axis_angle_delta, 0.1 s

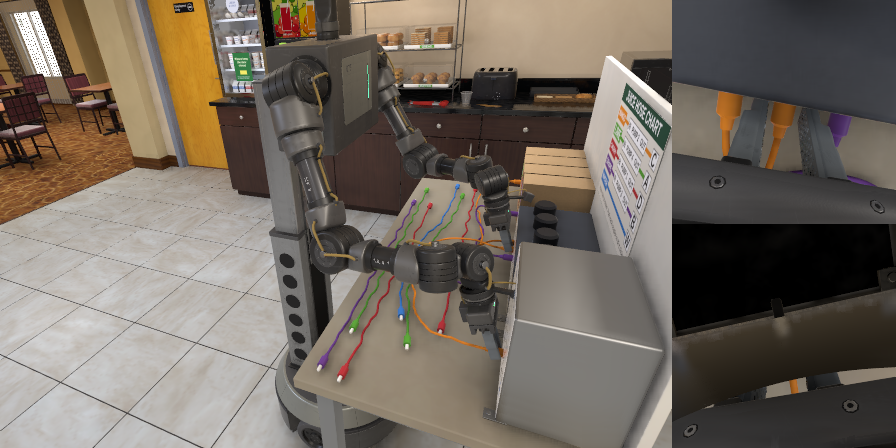R 579 -390 62, 36 -11 -93, 0 -99 12, 25. L 579 43 67, 34 -7 -94, 0 -100 7, 25. Base. Camera 560 -1073 715, -39 79 -47, 91 41 -7

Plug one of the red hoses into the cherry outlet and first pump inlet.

right position: -0.4 0.1 0.7; gripper: 3.2
left position: -0.5 0.1 0.7; rotation: 0.10 -0.19 0.98 0.3; gripper: 3.1
